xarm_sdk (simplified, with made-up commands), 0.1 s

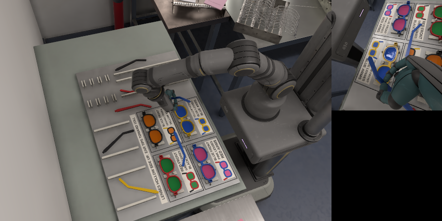R 371 -116 103, -66 -49 -56, -1 76 -66, 0, tips 15 29 90, 17 46 92, 5 38 53. Base. Camera 715 460 1088, -25 -46 -85, -93 35 9
arm.set_servo_cartesian([370.8, -115.8, 103.5, -130.7, -30.2, 150.2])
arm.set_gripper_position(0)
arm.move_thumb(15.4, 29.4, 90.5)
arm.move_index(16.5, 45.5, 91.6)
arm.move_middle(5.4, 37.6, 52.5)
base.move(0.0, 0.0, 0.0)

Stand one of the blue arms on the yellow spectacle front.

arm.set_servo_cartesian([364.6, -120.5, 107.8, -124.6, -39.5, 157.7])
arm.move_thumb(16.8, 35.4, 88.1)
arm.move_index(17.1, 39.9, 88.5)
arm.move_middle(5.4, 37.6, 52.2)
base.move(-0.2, 0.0, 0.0)
